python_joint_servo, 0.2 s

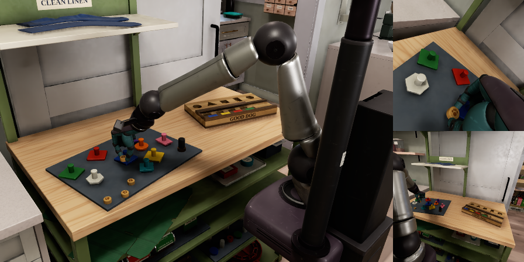R joints -50 23 -11 99 -33 26 55, 505 327 75, 5 1 -100, 98 20 5, 8, tips 15 30 124, 15 61 125, 7 44 63, -10 42 56, -22 42 51. Torso joints 600. Base. Camera -322 758 625, 67 -59 -45, -66 -75 2
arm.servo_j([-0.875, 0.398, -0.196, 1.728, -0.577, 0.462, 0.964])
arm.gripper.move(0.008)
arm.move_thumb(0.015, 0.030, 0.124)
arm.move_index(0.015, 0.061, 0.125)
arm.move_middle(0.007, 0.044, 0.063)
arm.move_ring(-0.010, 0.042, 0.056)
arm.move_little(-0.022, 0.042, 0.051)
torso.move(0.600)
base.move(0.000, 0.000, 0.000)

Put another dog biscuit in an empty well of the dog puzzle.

arm.servo_j([-0.870, 0.313, -0.290, 1.804, -0.608, 0.521, 1.065])
arm.gripper.move(0.000)
arm.move_thumb(0.016, 0.041, 0.120)
arm.move_index(0.017, 0.050, 0.122)
arm.move_ring(-0.010, 0.044, 0.055)
arm.move_little(-0.021, 0.041, 0.052)
